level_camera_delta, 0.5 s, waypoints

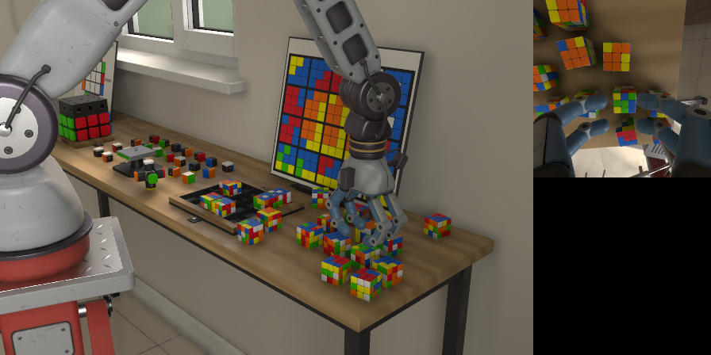R 156 453 935, 0 100 0, 60 0 -80, 34, tips 18 -25 130, 18 25 131, -18 25 131, -18 -25 131. Base. Camera 1286, -1 34 94, 100 2 0

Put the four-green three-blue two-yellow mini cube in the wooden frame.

R503511496500500499499t500500500i500499500m500501500r500499500 B500500500
